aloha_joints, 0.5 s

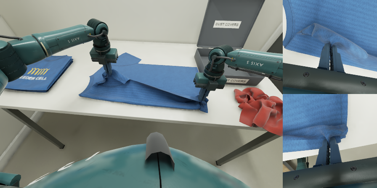R joints 89 38 -105 79 -83 80 -141, 507 -235 871, -14 -1 -99, 0 -100 1, 4. L joints 85 31 -90 65 -95 84 -146, 593 223 920, 4 1 -100, 0 -100 -1, 4. Torso joints 397. Base. Head 6 49. Camera 107 8 1322, 66 7 -75, 10 -99 0
[1.487, 0.546, -1.568, 1.140, -1.651, 1.472, -2.540, 0.03, 1.546, 0.672, -1.841, 1.386, -1.450, 1.397, -2.453, 0.04, 0.397, 0.000, 0.000, 0.000, 0.102, 0.850]

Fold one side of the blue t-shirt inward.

[1.409, 0.396, -1.577, 0.830, -1.672, 1.368, -2.692, 0.00, 1.496, 0.600, -1.838, 1.238, -1.436, 1.394, -2.527, 0.05, 0.397, 0.000, 0.000, 0.000, 0.102, 0.850]
